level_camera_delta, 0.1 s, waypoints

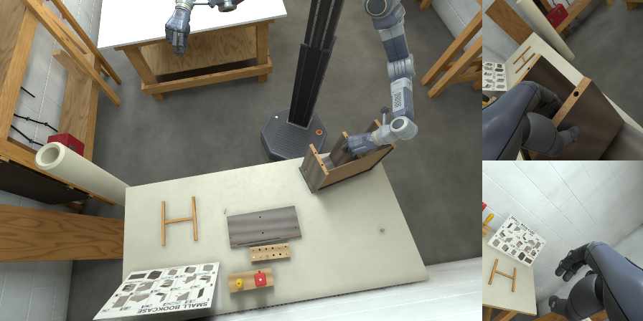R -288 699 773, -23 85 -47, -11 -50 -86, 30, tips 15 24 124, 23 69 125, 6 69 126, -10 40 66, -21 39 59. L 396 1014 476, 0 100 1, 100 0 -4, 12, tips 25 -33 124, 22 -64 125, 6 -57 123, -10 -43 56, -22 -42 51. Base. Camera 2031, -7 91 40, 100 8 0

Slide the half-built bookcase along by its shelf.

R502498500500500500501t500500500m500500500r500500500l500500499 L502500500500500500519t493511500i501491500m500488501r500501503l501501503 B500500500
